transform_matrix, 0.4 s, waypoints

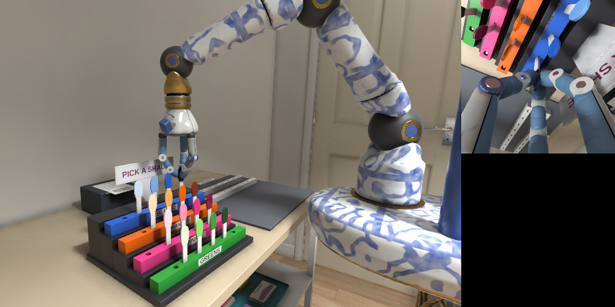R 477 282 159, -4 1 -100, 100 -6 -4, 0, tips 0 -9 146, 6 4 145, -5 4 145. Base. Camera 28 758 325, 53 -83 -18, -84 -55 3
matrix: 0.058 0.997 -0.043 0.477 0.998 -0.058 0.011 0.282 0.009 -0.044 -0.999 0.159; gripper: 0.000; thumb: 0.000 -0.009 0.146; index: 0.006 0.004 0.145; middle: -0.005 0.004 0.145
base: 0.000 0.000 0.000

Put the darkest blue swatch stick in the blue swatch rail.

matrix: 0.050 0.999 -0.018 0.475 0.999 -0.050 0.008 0.282 0.007 -0.018 -1.000 0.151; gripper: 0.009; thumb: 0.000 0.011 0.133; index: -0.006 -0.011 0.135; middle: 0.007 -0.012 0.133
